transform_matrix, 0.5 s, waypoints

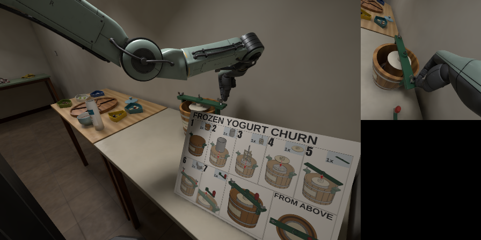R 742 126 226, 2 13 -99, 29 95 12, 0, tips 20 47 148, 22 64 150, 8 54 76, -13 52 67. Base. Camera 303 -475 505, 30 84 -46, 92 -38 -10
matrix: -0.958 0.286 0.018 0.742 0.286 0.950 0.125 0.126 0.019 0.125 -0.992 0.226; gripper: 0.000; thumb: 0.020 0.047 0.148; index: 0.022 0.064 0.150; middle: 0.008 0.054 0.076; ring: -0.013 0.052 0.067
base: 0.000 0.000 0.000

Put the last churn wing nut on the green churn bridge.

matrix: -0.958 0.286 0.020 0.742 0.286 0.950 0.126 0.126 0.017 0.126 -0.992 0.217; thumb: 0.020 0.049 0.147; index: 0.022 0.062 0.149; middle: 0.008 0.054 0.075
base: 0.000 0.000 -0.001
